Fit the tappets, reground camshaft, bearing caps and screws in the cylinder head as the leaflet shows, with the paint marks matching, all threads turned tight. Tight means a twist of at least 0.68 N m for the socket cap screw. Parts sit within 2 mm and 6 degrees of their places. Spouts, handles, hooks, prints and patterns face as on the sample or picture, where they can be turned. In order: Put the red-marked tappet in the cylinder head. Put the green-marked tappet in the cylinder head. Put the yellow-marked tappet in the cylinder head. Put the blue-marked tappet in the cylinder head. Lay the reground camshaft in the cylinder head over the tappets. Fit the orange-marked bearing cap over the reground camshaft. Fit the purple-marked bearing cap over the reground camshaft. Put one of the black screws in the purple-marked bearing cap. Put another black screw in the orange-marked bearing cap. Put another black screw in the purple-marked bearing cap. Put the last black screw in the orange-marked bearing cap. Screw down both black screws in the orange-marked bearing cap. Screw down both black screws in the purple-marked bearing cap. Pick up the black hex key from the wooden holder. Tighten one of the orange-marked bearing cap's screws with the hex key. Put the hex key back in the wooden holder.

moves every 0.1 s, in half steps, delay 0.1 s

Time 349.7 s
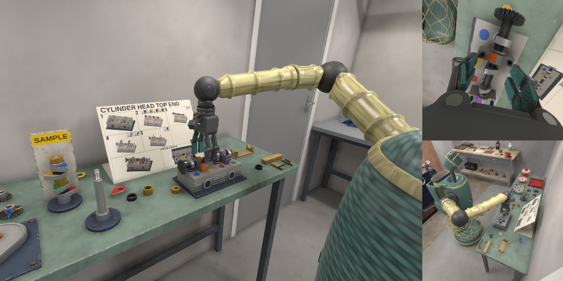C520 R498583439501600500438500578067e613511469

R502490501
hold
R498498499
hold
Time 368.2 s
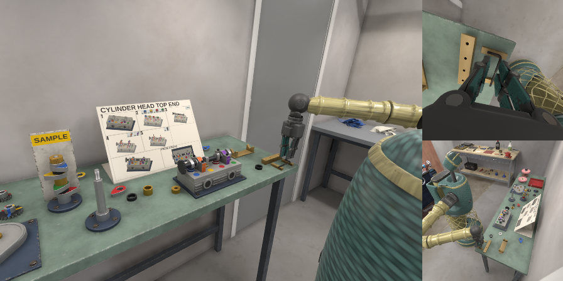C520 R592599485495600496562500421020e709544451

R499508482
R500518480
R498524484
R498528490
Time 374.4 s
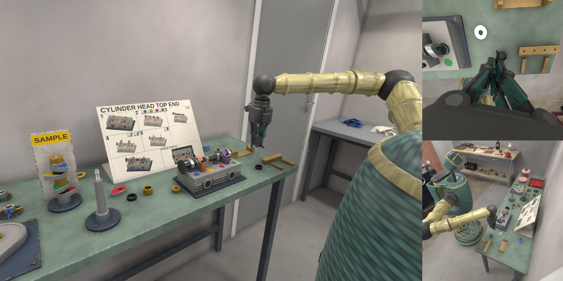C520 R547579465501600500588499548003e665514466

R424476442500408500500e424478512
R425478445500420500500e424482510
R434484451499436502500e432488506
R451496462499456502500e450494505
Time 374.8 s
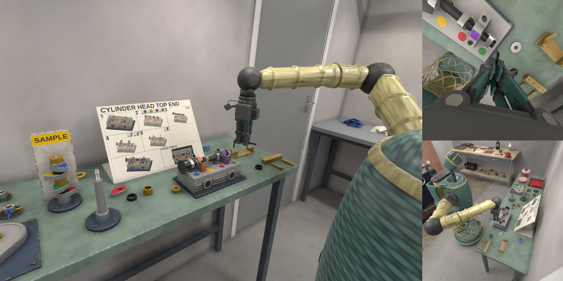C520 R531574453501600500541499591003e648510468

R469502476499472502500
R483504489
R495502496500498500500
hold
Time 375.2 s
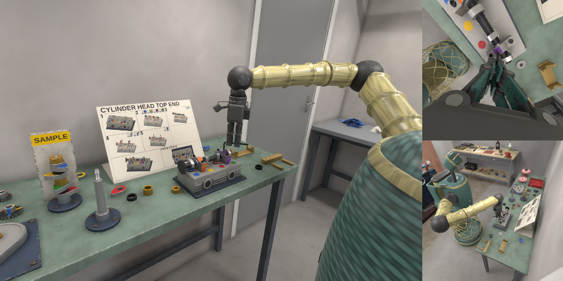C520 R525575449500600500524500597003e643510468

hold
R500500500
hold
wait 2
R508502492
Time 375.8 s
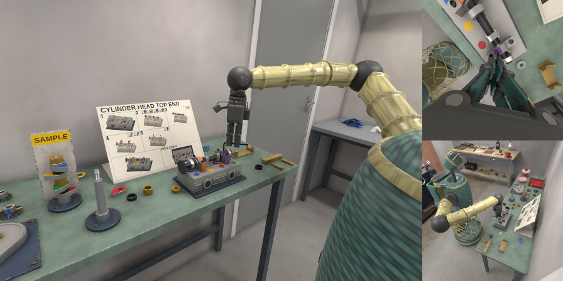C520 R525575449500600500524500597003e643510468

R516504487
R517502485
R514502488
R505506493
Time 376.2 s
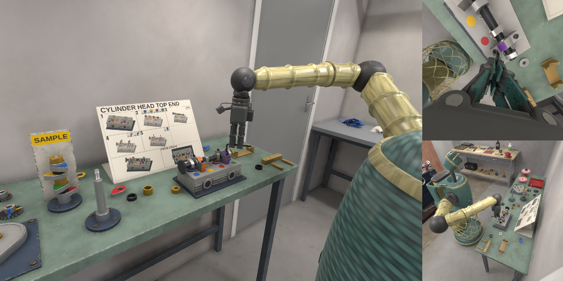C520 R528575447500600500524500597003e646510468

R502506496
R501506498
R500506500
R498506499
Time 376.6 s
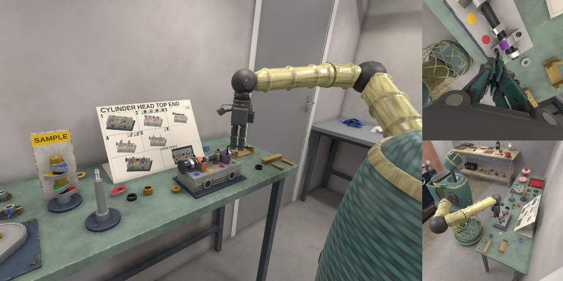C520 R529577446500600500524500597003e646510468

R498508499
R498512499
R500516500
hold
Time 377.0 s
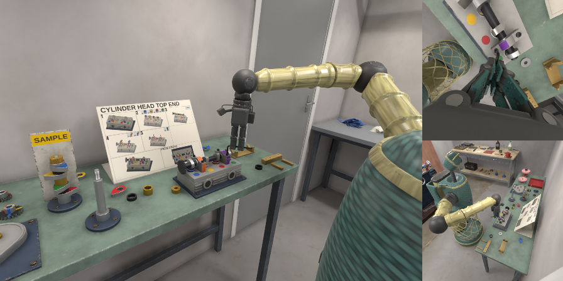C520 R529577446499600501524499597003e647510468

hold
R497512497497510497500
R496510494497522497500
R495508491500528496500
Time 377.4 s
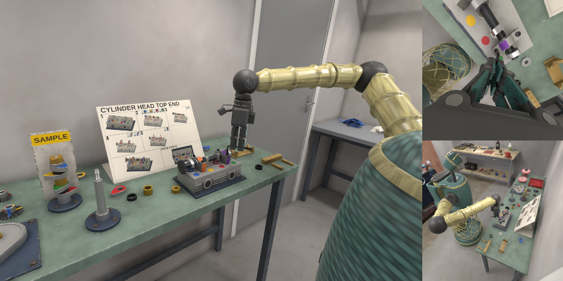C520 R528577445498600501532500595003e647510468

R495508491499532497500
R493510491497532497500
R494508493499532497500e491494501
R494502493500532500500
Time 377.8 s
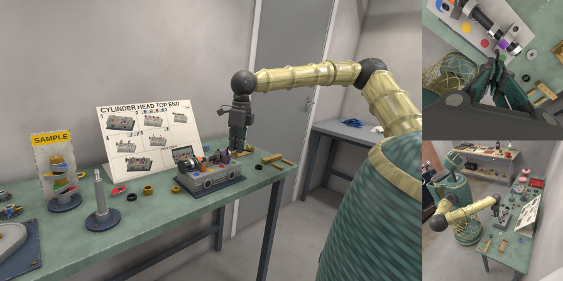C520 R527578443500600500553500585003e644507467

R492502492500534500500
R492502492498534499500
R492502494498534499500
R492502494498534499500
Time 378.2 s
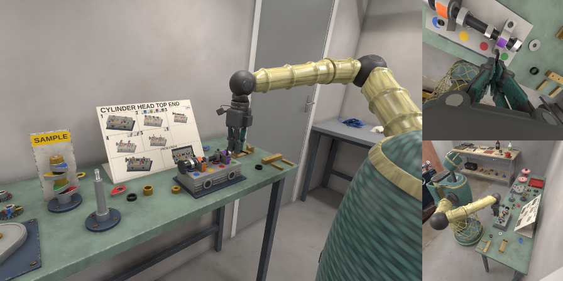C520 R526578442500600501571499570003e643504466

R492502494498530499500
R493502497496522500500
R494502498496516500500
R496502500498512499500
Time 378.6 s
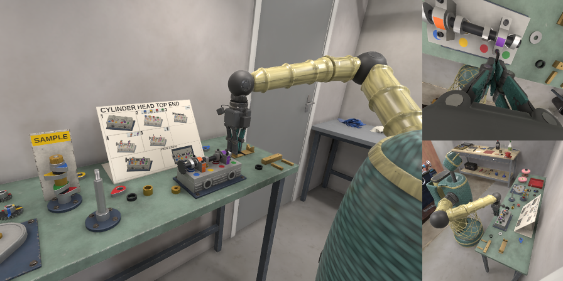C520 R525578441500600501580500559003e642503465

R496502500498510499500
R496502500498510499500
R496502500497510501500
R496502500496510498500
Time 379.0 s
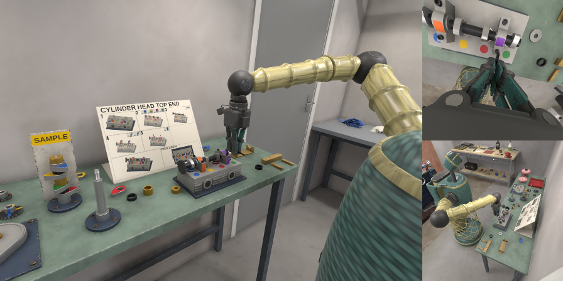C520 R525578441500600501583499556003e641502465

R496502500496510498500
R496502500498510499500
R496502500498510499500
R496502500498510499500
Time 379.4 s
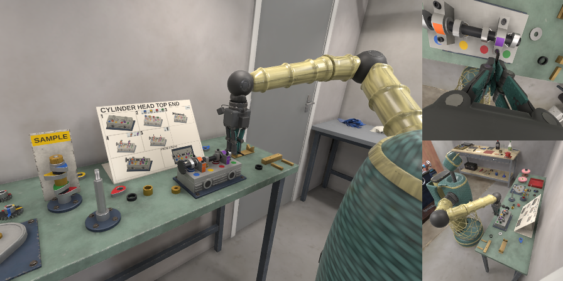C520 R525578440500600501584499554003e641501464

R496502500496512500500
R496502500496512500500
R498500499500500500500
hold
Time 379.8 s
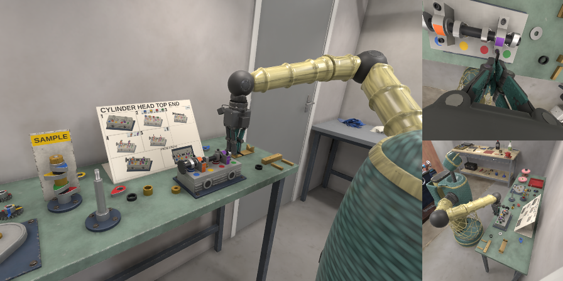C520 R525578440499600502584499554003e641501464

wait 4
R496500498498506499500
hold
hold
R500500500498496499500
R501500503500488500500
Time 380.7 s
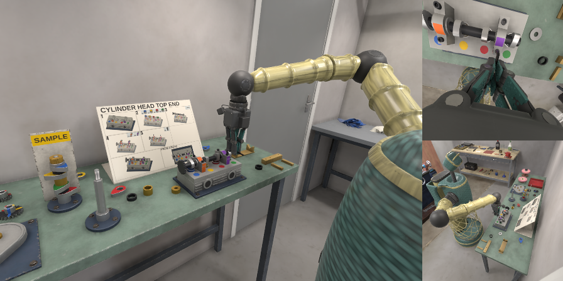C520 R525578440500600502584499555003e641502464

R501500503500490500500
hold
hold
R500496500
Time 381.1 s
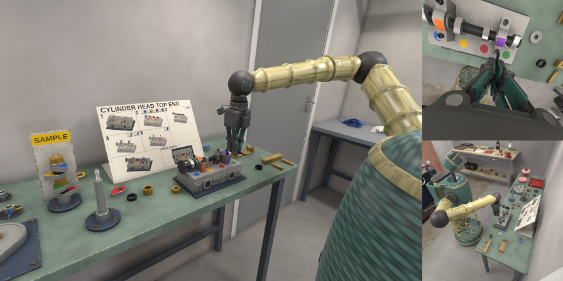C520 R525578441500600501581499559003e642502465

R500492500
R498490499
R496490498500498500500
R483488489500486500500
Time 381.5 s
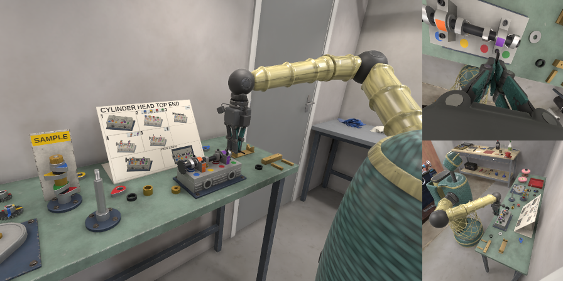C520 R525576441500600501580500560003e642501464

R468486478500472500500
R451490467501452498500
R441496460499438497500
R443500461498438499500e432512506
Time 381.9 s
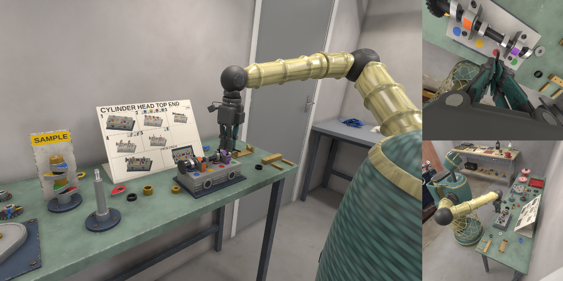C520 R515574434501600501556499583003e630500464

R449502466498444499500e440516508
R461502473499458502500
R470502479499474502500
R483504489500488500500
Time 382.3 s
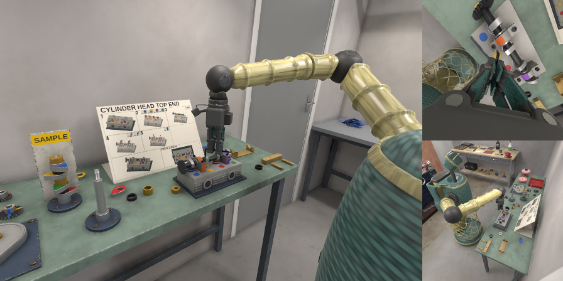C520 R506574428501600500526500597003e619502465

R494506498
R500506500
hold
hold
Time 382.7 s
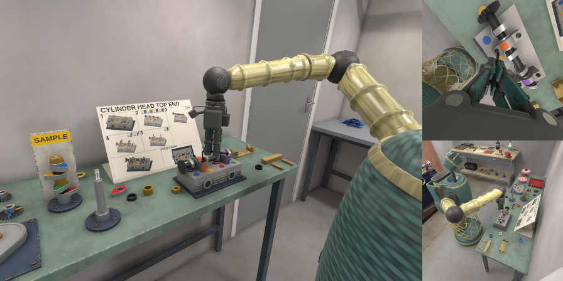C520 R505576428501600500524500597003e618503465

hold
R500500500
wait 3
R501502498
R501504498
R500506500
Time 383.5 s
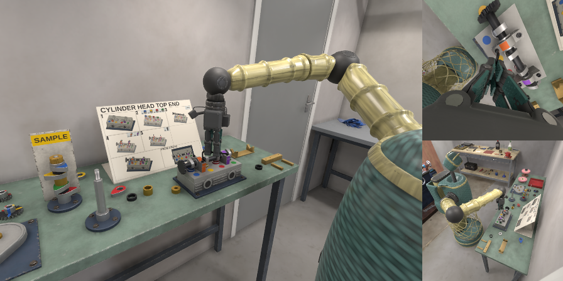C520 R505576428501600500525500597003e618503465

R500508500
R501508498
R500508500
R500508500
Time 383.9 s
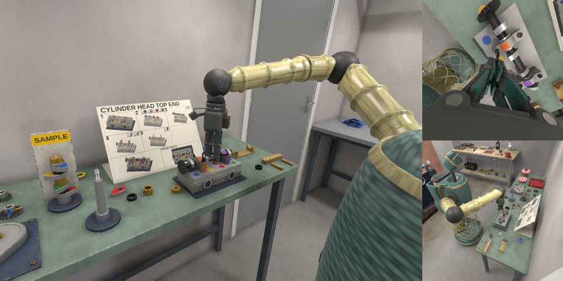C520 R506577428500600500525500597003e618503466

hold
hold
R499508497499512497500
R497508492499524497500
R497508492499528497500
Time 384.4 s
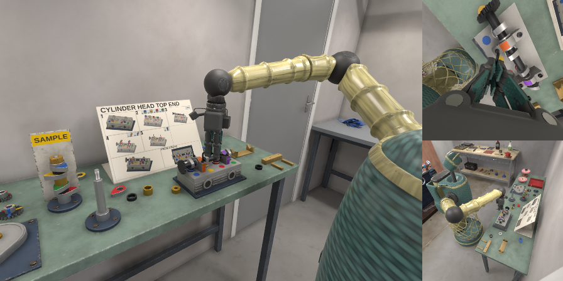C520 R506577427500600500530500595003e618502465

R495508491499530497500
R495508491498532499500
R495508491498534499500
R495502491498532499500
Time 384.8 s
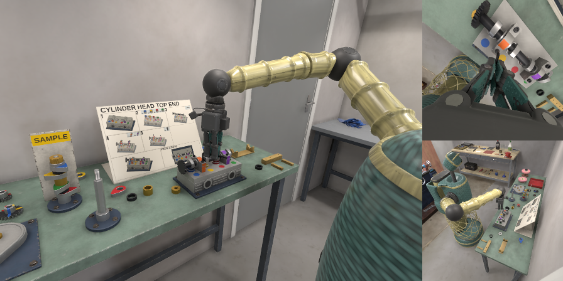C520 R505578426500600500551500586003e617499463

R494502493499532497500
R492502492499534497500e490492494
R492502492498534499500
R492502494498532499500
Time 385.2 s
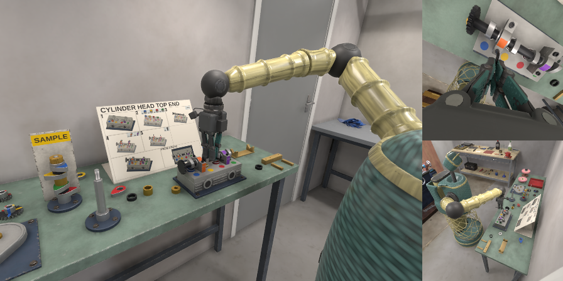C520 R503578424500600501570499571003e615497461

R492502494498530499500
R493502495498528499500
R494502498496522498500
R494502498496516498500
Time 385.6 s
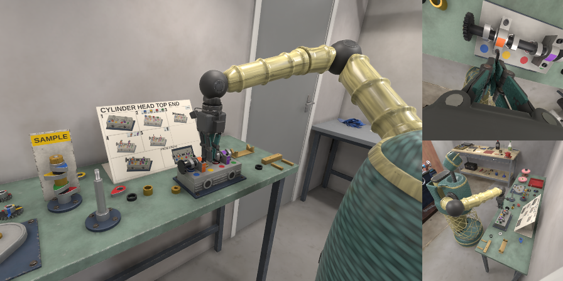C520 R502578423500600501582500558003e614494460

R496502498498512499500
R496502498498510499500
R496502498496510498500
R496502498496510498500
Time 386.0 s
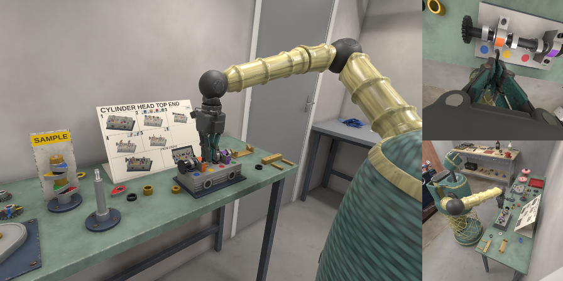C520 R502578423500600501585500553003e613493459

R496502498496510498500
R496502498496510498500
R496502498496512498500
R498500499500500500500
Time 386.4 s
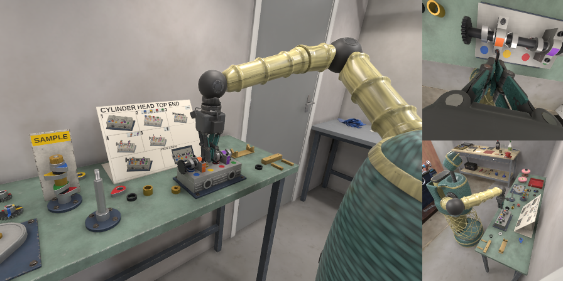C520 R502578423500600501586500551003e613493459

hold
hold
hold
hold
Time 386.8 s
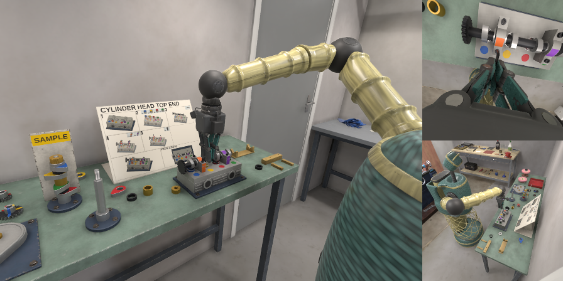C520 R502578423500600502585499553003e613493459

R498500499498506499500
R496500498
R496500498498506499500
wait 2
R500500500498496499500
R503498503498486499500
R501498503498488499500
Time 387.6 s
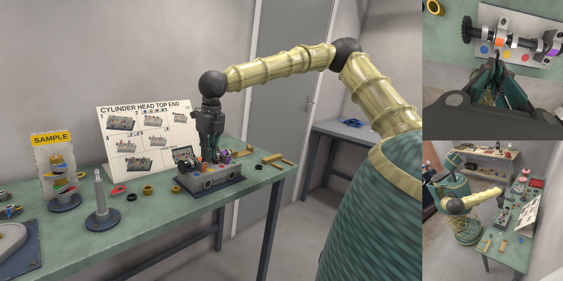C520 R502578423500600502583499555003e613494459

R500500500500496500500
hold
hold
hold
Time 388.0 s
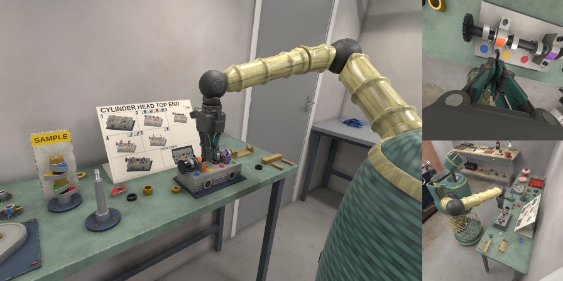C520 R502578423500600501581499558003e613494459

hold
R500496500
R500492500
R500490500
R499490502500498500500
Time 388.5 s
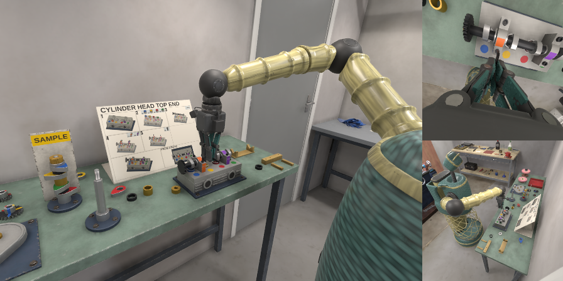C520 R502577423500600501581499558003e614493459

R495488513500484500500
R489486526500468500500
R486490538500452500500
R487496542500440500500
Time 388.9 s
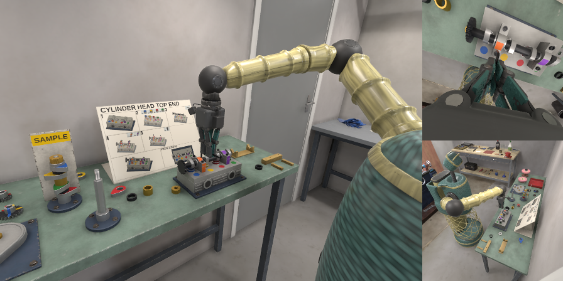C520 R501574427500600501570500571003e614497461

R488500540500440500500
R489502537500448500500
R487500531500460500500e498530516
R490502524500470500500
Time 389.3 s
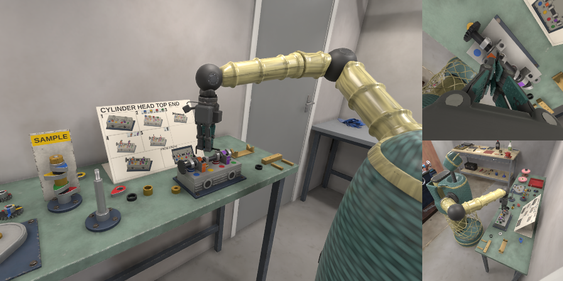C520 R498574435500600500538500592003e614502464

R495506513500484500500
R498506504
R500504500
hold
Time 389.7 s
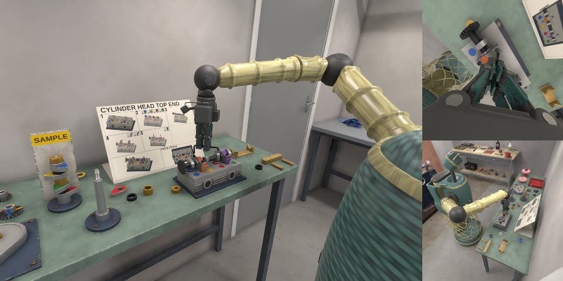C520 R497575438500600499525501597003e614505466

hold
R499500497
R499500497
hold
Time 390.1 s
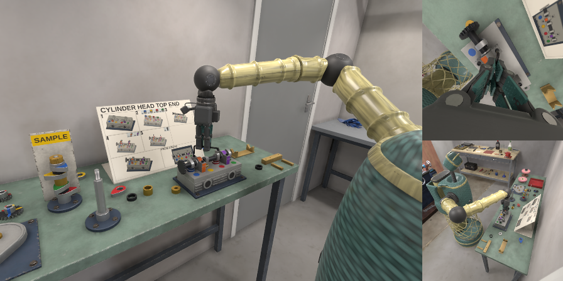C520 R497575438500600500525500597003e614505466

R500500500
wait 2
R500502500
R500504500500498500500
R501506498
R501506498
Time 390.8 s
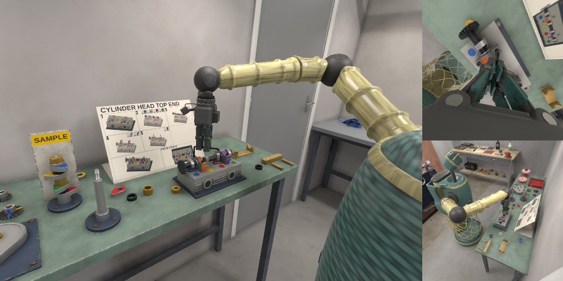C520 R497576438500600499524501597003e614506466

R500508500
R500508500
hold
hold
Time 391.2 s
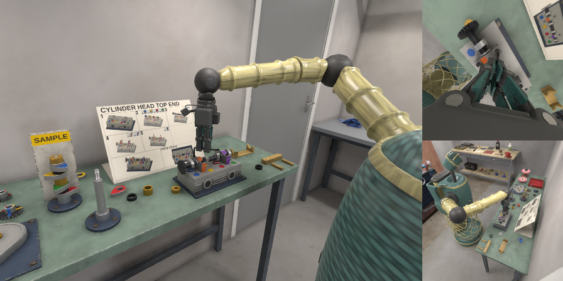C520 R497577438499600500524500597003e614506466

R498506495499512497500
R497506492499524497500
R497506492499530497500
R495506491498532499500
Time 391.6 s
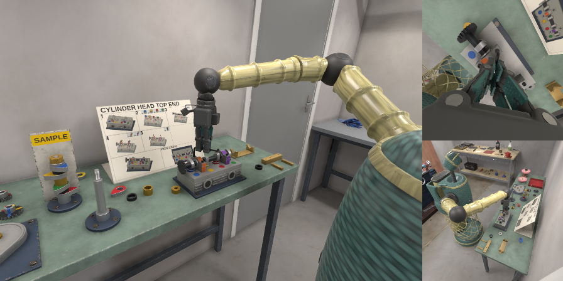C520 R497577438500600500536500593003e613505466

R495506491498532499500
R495506491500532500500
R495500491500532500500
R492500492500532500500
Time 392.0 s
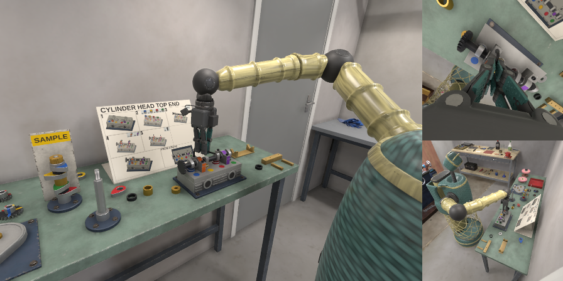C520 R496578436499600500557500582003e612502464

R492500492498532499500
R492500494498534499500
R492500494498534499500
R492500494498530499500
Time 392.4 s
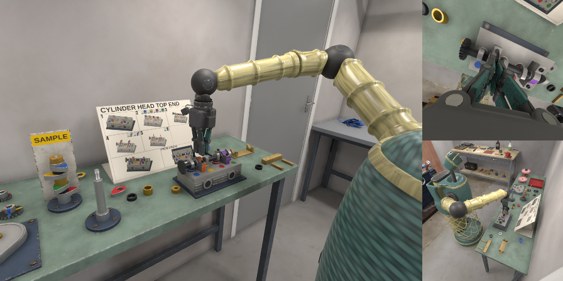C520 R495578434499600501576500565003e610498461

R494500498498522499500
R496500498498514499500
R496500498498510499500
R496500498498510499500
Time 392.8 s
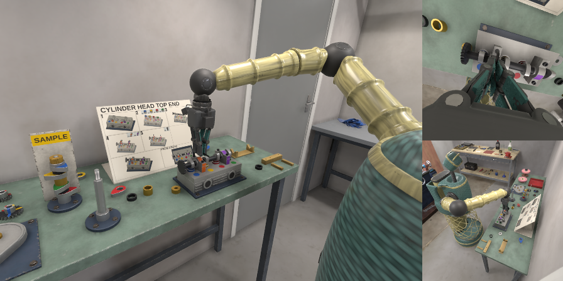C520 R494578434499600501581500558003e609497460

R496500498496510498500
R496500498496510498500e498506504
R496500498498510499500
R496500498498510499500
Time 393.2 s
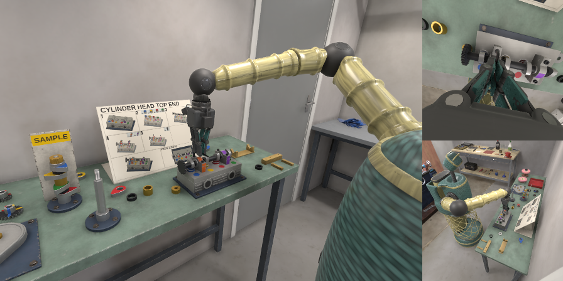C520 R494578433500600501584500555003e608497461

R496500498498510499500
R498500499497510501500
R496500500
R496500500496512498500
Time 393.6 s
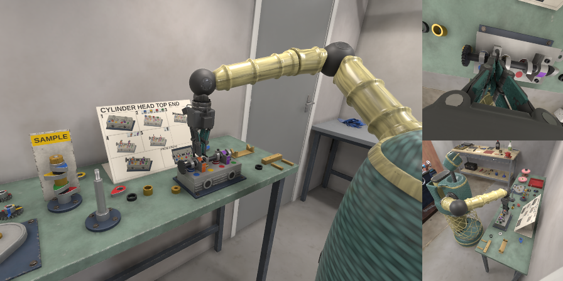C520 R494578433499600501585500553003e609497460

hold
R498500499500500500500
hold
hold
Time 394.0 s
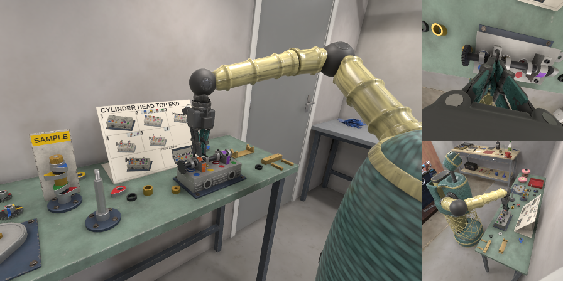C520 R494578433499600501584500554003e609497460

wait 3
R496500498498506499500
hold
hold
R500500500498494499500
R503500503498486499500
R501500503498490499500
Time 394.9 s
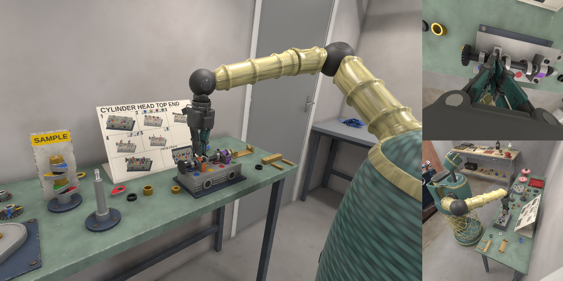C520 R494578433499600501583500555003e609497461

R500500500500496500500
hold
hold
R500496500
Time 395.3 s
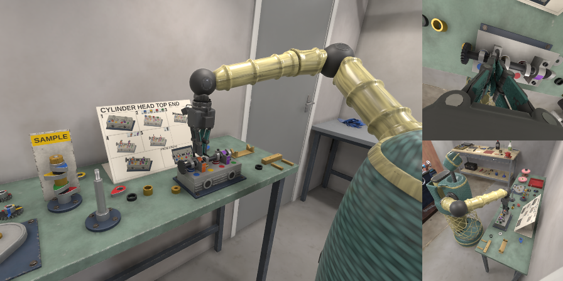C520 R494578434500600500581500559003e609497461

R500492500
R500490500
R502490501500498500500
R513486510500492500500
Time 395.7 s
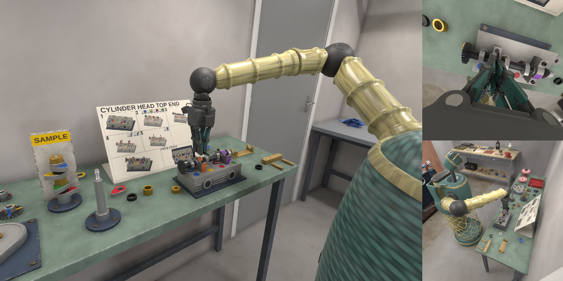C520 R494576434499600500581500559003e609497461

R529484525500482500500
R548488542500468500500
R558496552500454500500
R563500557501446498500
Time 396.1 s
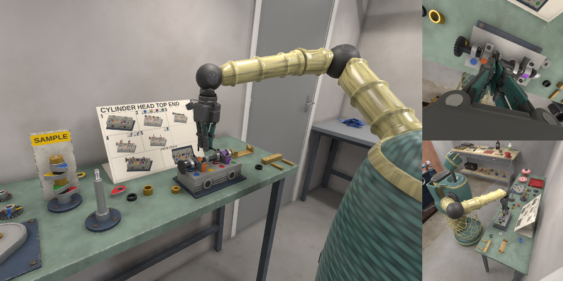C520 R500574439499600500571501570003e617499463

R564500555501444498500
R558500548501452498500
R550500542501462498500e553532513
R536500532501474498500
